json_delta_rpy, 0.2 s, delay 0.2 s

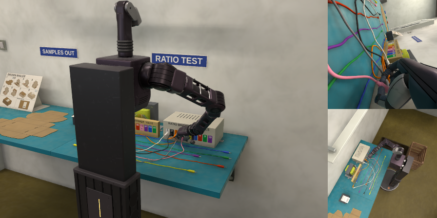R 518 -51 39, 53 23 -82, -7 97 23, 1, tips 13 29 90, 17 47 92, 6 38 53, -8 36 47, -18 35 43. Base. Camera -936 -717 724, 84 46 -30, 48 -88 0

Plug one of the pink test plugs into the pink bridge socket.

{"arm": {"grip": 0.00}}
